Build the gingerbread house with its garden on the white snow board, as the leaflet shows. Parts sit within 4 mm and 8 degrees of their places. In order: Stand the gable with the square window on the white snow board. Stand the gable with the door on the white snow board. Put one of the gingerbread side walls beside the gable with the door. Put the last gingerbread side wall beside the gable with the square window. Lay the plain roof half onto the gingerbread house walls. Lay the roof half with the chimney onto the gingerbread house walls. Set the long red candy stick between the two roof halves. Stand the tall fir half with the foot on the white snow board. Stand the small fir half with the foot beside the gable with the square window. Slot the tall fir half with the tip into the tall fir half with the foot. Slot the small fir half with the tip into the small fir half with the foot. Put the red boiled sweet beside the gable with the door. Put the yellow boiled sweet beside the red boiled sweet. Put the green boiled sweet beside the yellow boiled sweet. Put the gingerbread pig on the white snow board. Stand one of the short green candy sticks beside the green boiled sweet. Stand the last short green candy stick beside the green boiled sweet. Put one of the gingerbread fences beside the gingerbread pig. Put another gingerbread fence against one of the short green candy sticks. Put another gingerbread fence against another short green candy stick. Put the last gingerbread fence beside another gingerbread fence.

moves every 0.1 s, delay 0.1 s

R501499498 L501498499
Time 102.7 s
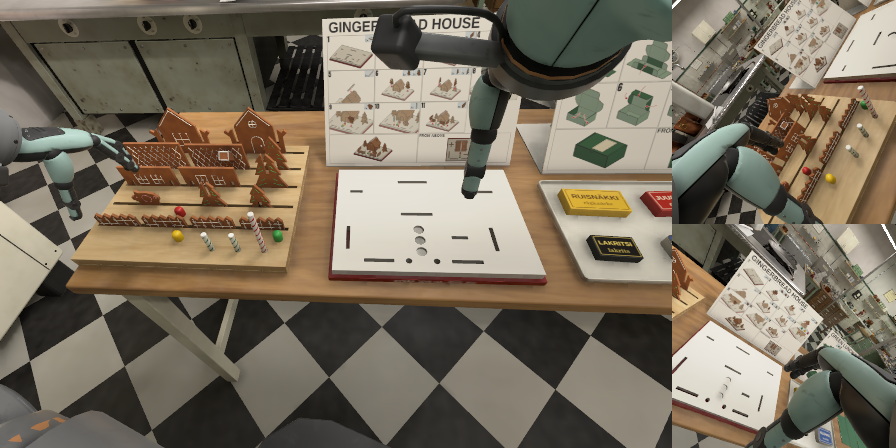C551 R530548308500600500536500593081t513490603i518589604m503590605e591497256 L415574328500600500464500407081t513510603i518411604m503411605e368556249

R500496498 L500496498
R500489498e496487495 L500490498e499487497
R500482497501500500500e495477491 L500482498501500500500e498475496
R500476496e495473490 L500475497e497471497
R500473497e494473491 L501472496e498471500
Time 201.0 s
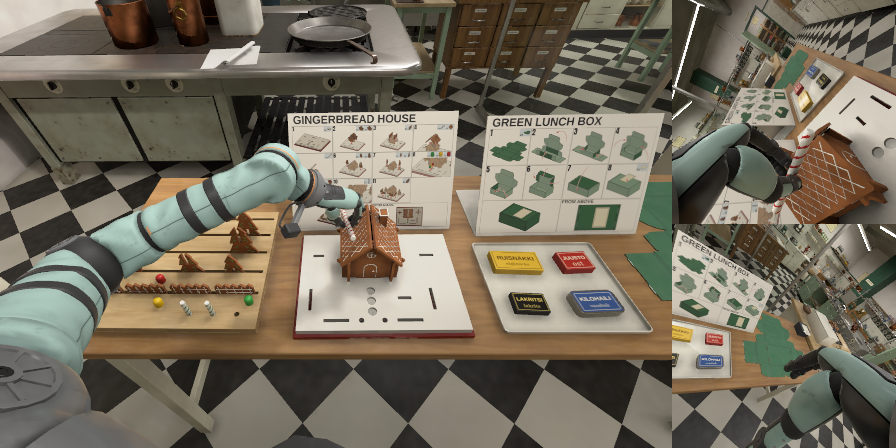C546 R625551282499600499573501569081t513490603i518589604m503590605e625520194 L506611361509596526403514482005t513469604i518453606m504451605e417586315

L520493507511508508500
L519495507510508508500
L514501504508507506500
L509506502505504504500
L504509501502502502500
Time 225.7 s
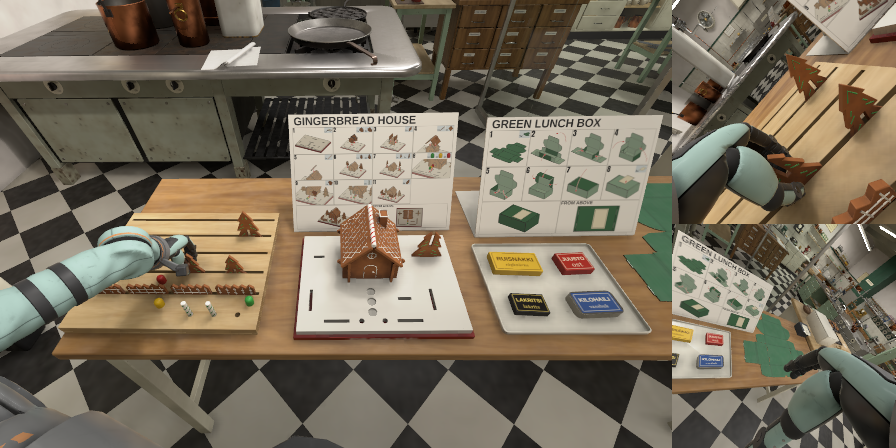C546 R625552282499600499573501569081t513490603i518589604m503590605e626520194 L414646360500600505499505400020t512477604i518444605m503444605e380586270

L501498500
hold
hold
Lt500498500i500502500m501503500
Lt500496500i500504500m501505500
Lt500496500i500504500m500505500
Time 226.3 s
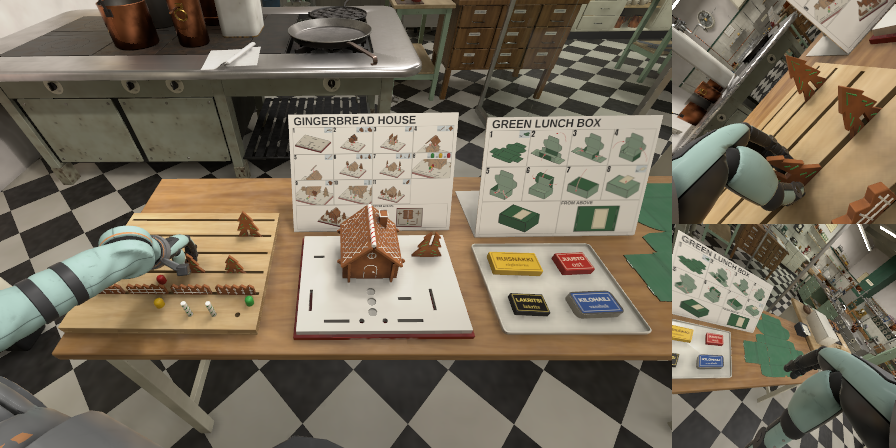C546 R625552282499600499573501569081t513490603i518589604m503590605e626520194 L414645360500600505499505400017t513475604i518446605m504447605e380586271

Lt500496500i500504500m500505500
Lt500496500i500505500m500505500
Li500505500m500505500
Lt500496500i500505500m500506500
Lt500496500i500505500m500506500
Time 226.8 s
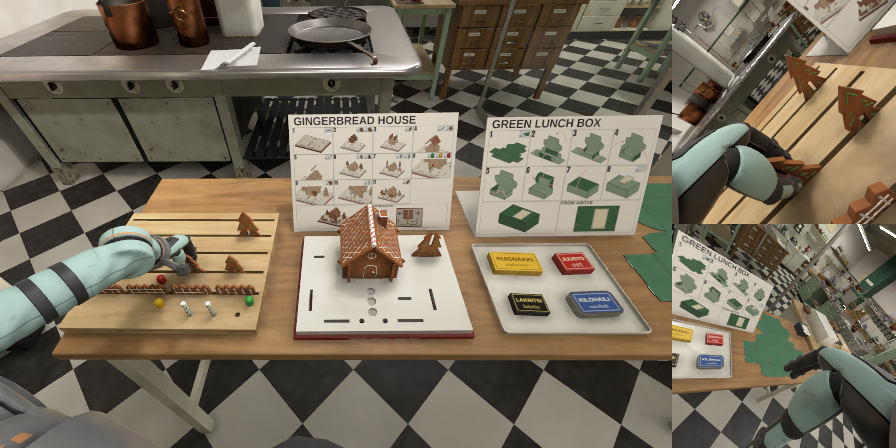C546 R625552282499600499573501569081t513490603i518589604m503590605e626520194 L414645360500600505499505400005t513470604i518453605m503454606e380586271

Lt500501500i500505500m500501499
L500499499t500497499i499501499m500502498
Lt501492497i499503498m500503498
Lt501488496i499505497m500504498
Lt501488496m500505498
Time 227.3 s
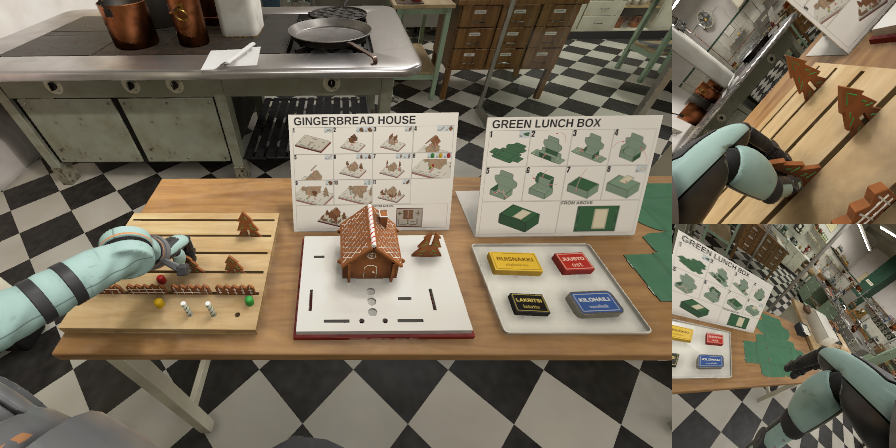C546 R625552282499600499573501569081t513490603i518589604m503590605e626520194 L414646360500600505499505400002t513470604i517455605m503455606e380586271

hold
Lt501490497
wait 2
L500487499
L500475499
L501468499
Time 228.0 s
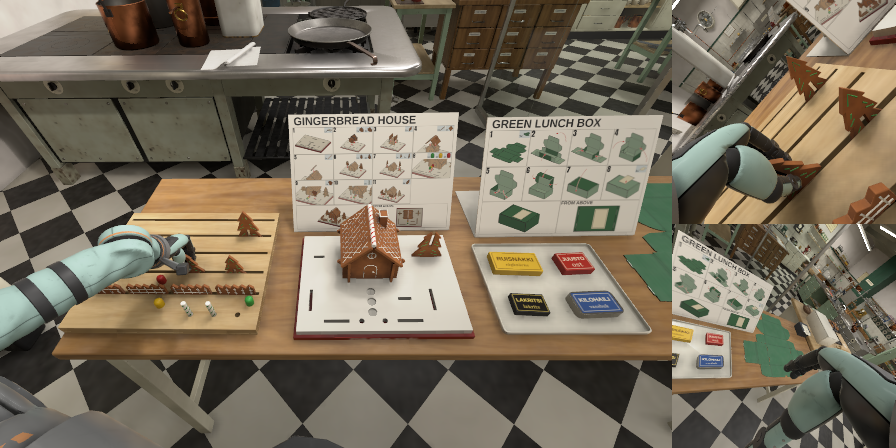C546 R625552282499600499573501569081t513490603i518589604m503590605e626520194 L414642360500600505499505400002t513469604i517455605m503455606e379582271

L504463499
L511458501
L520458502
L531468504
L541482506
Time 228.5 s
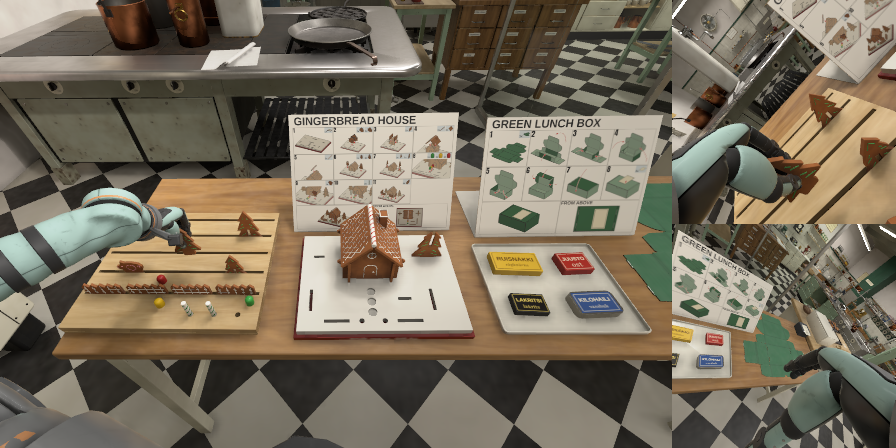C546 R625552282500600499573501569081t513490603i518589604m503590605e626520195 L421622361500600506499506400002t513469604i517455605m503456605e377572277

L546495506
L548504506
L548508506
L548509506
L548509505
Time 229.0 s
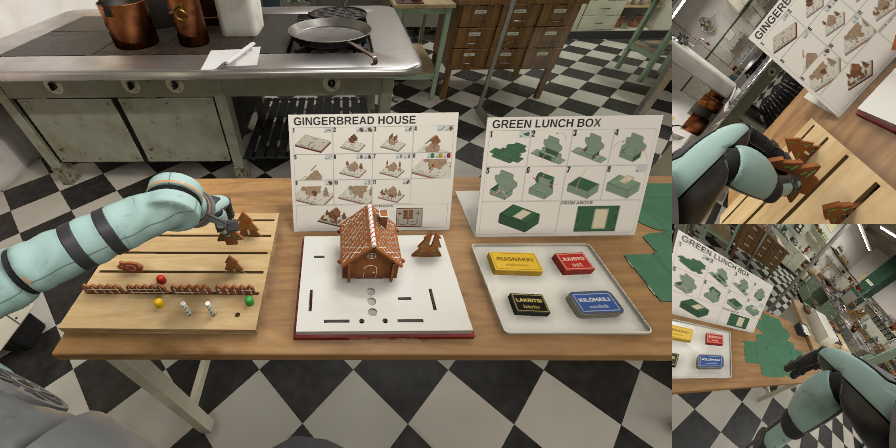C546 R625552282500600499573501569081t513490603i518589604m503590605e626520194 L447622365500600505499505400002t513469604i517455605m503456605e391585293

L548509505500499500500
L548509505t499490497i500506498
L547510505
L547510505501500499500
L545510505
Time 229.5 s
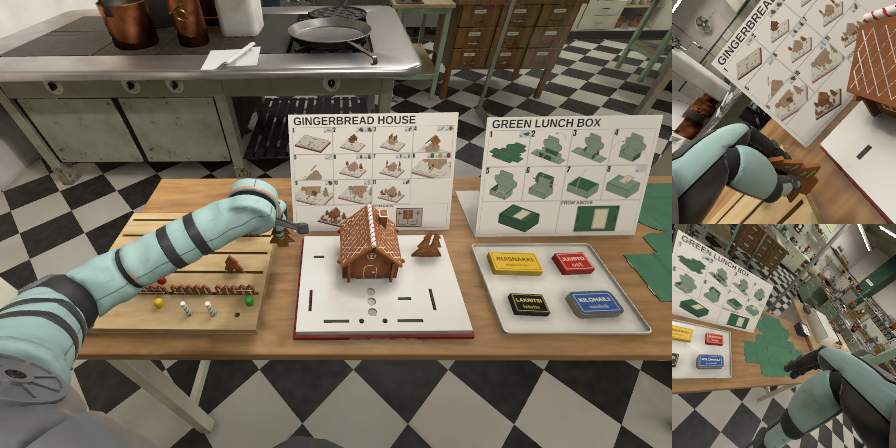C546 R625552282499600499573501569081t513490603i518589604m503590605e625520194 L473629369499600505500505400002t512469604i518455605m503455605e413597305

L535512504
L523515502
L511513501
L502510500
L498505499
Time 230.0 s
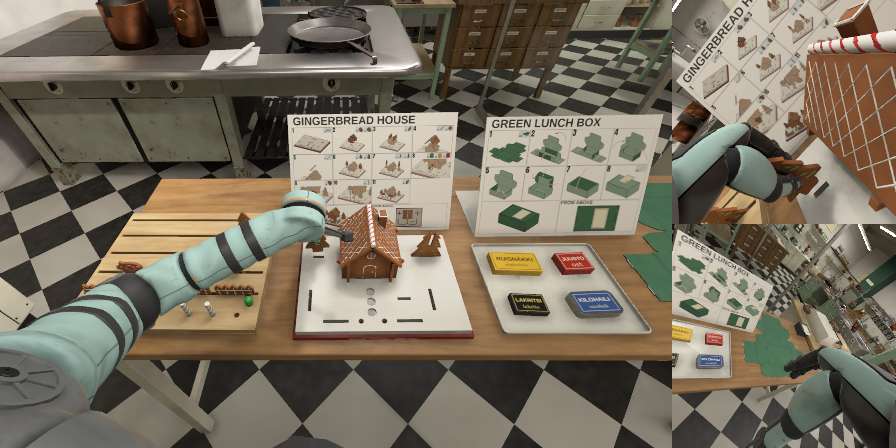C546 R625552282499600499573501569081t513490603i518589604m503590605e625520194 L488636371500600505500505400002t512469604i518455605m503455606e423601307

hold
L499499499
hold
hold
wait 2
L498499499
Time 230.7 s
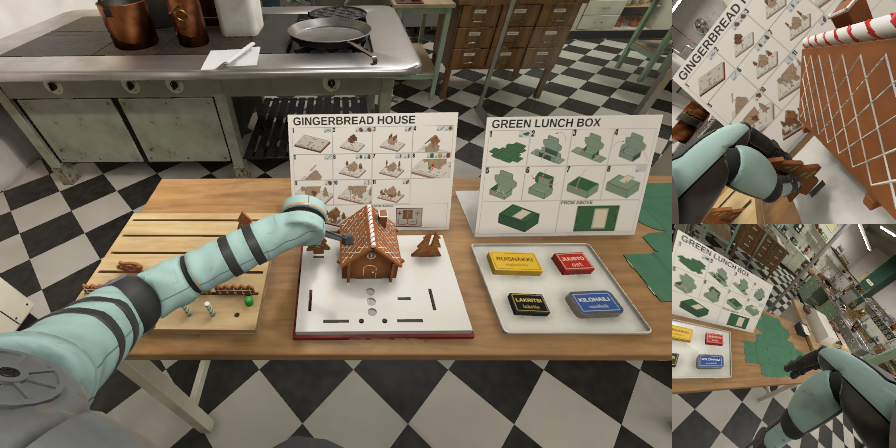C546 R625552282499600499573501569081t513490603i518589604m503590605e625520194 L488637371500600506500506400002t512469604i518455605m503455606e423601307

hold
hold
hold
L500500500499501500500
L500502500499502500500
L499504500499503501500
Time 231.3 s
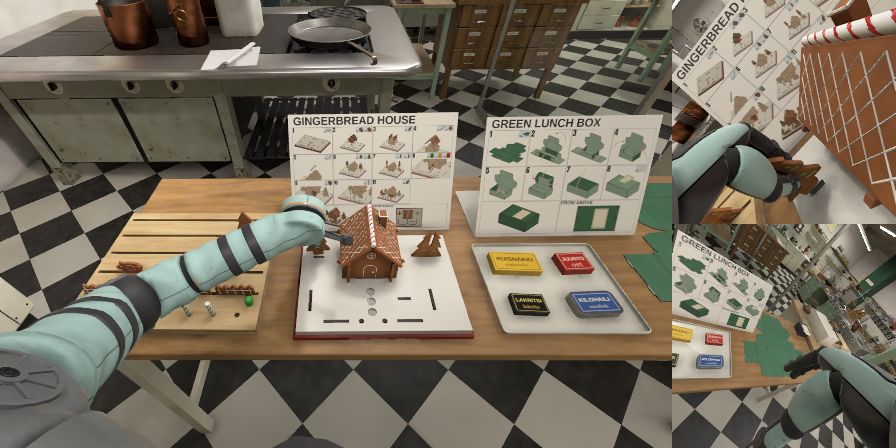C546 R625552282499600499573501569081t513490603i518589604m503590605e625520194 L488638371500600505499505400002t512469604i518455605m503455606e423601307

L499504501498504501500
L499504501499503500500
L499504500
L499504499
L499504499
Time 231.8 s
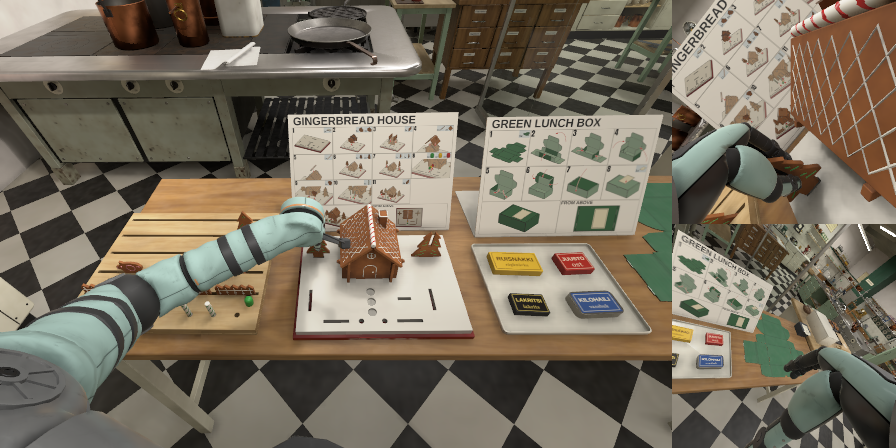C546 R625552282499600499573501569081t513490603i518589604m503590605e625520194 L488641371499600503495503400002t512469604i518455605m503455606e423601307

L499504499
L500504499
L500504499
L499504499
L499502499
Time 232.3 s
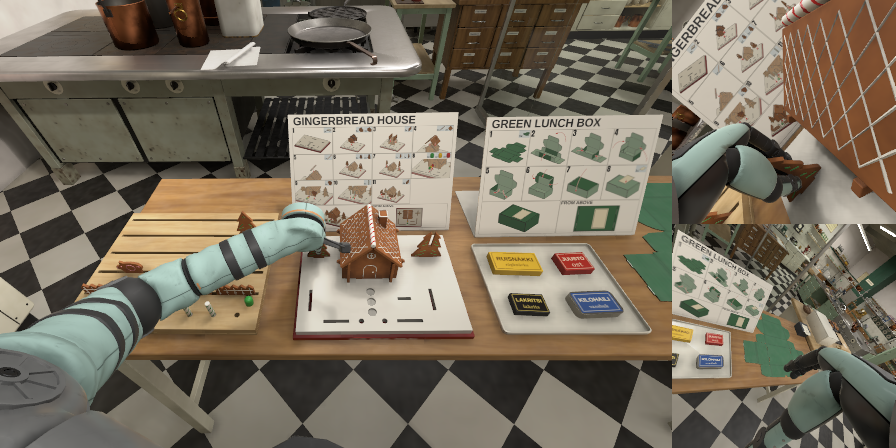C546 R625552282499600499573501569081t513490603i518589604m503590605e625520194 L488644371499600503495503400002t512469604i518455605m503455606e423602306

hold
hold
L499500500t500493498i500504499m501502499
Lt500498500i500501500m500501500
Lt500501500i500499500m500499500
Lt500501500i500498500m500499500
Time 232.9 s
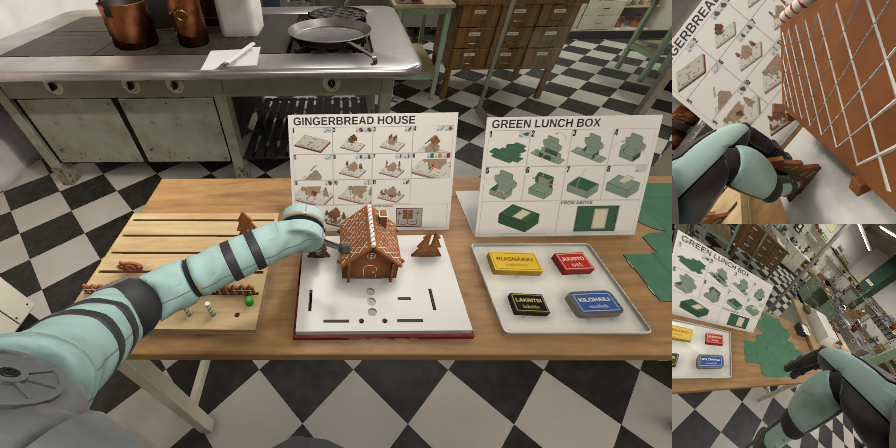C546 R625552282499600499573501569081t513490603i518589604m503590605e625520194 L488645371499600503495503400003t512470605i518454606m503455606e423602306

Lt500502500i500498500m500498500
Lt500502500i500497500m500497500
Lt500504500i500496500m500496500
Lt500502500m500494500
Li500497500m500496500
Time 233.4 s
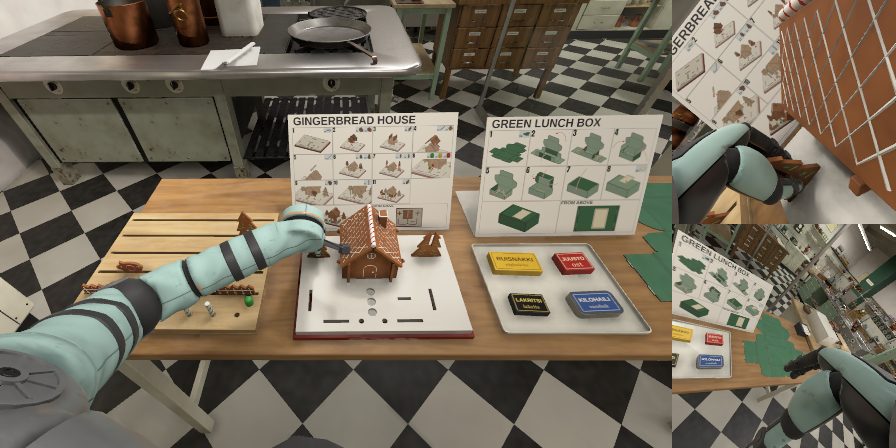C546 R625552282499600499573501569081t513490603i518589604m503590605e625520194 L488645371499600503495503400011t512473605i518450605m503451606e423602306

L499498499
Lt501500500
hold
hold
hold
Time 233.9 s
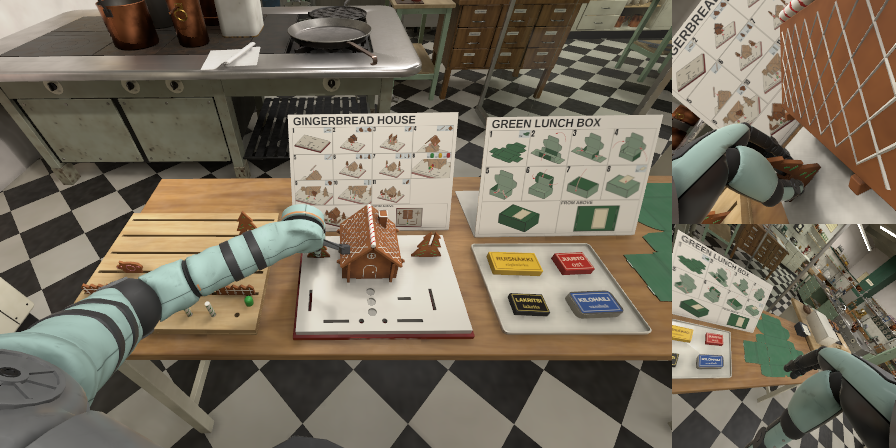C546 R625552282499600499573501569081t513490603i518589604m503590605e625520194 L487645371499600503495503400014t513474605i518448605m503448606e423602306

L499491499t500503500i500496500m500496500
L499483499t500505500i500495500m500495500
L500478499e498492507
L500477500
L499478500
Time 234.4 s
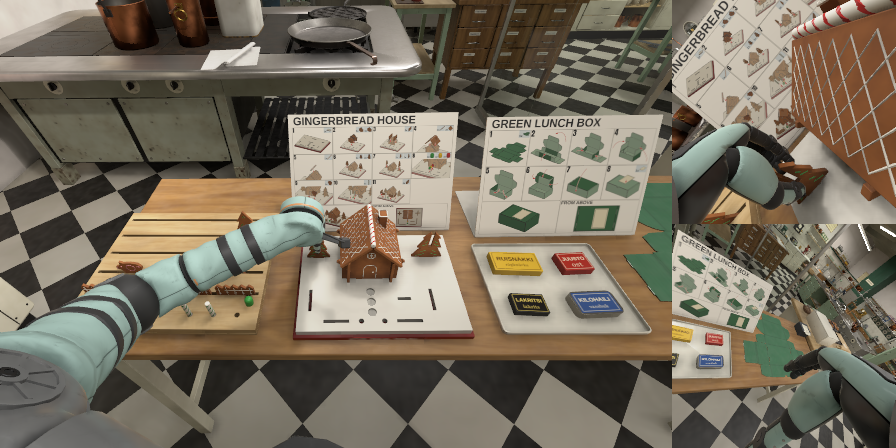C546 R625552282499600499573501569081t513490603i518589604m503590605e625520194 L488638371499600503495503400022t513478605i518443605m503443606e422599308

L499481499
L499489499
hold
hold
hold
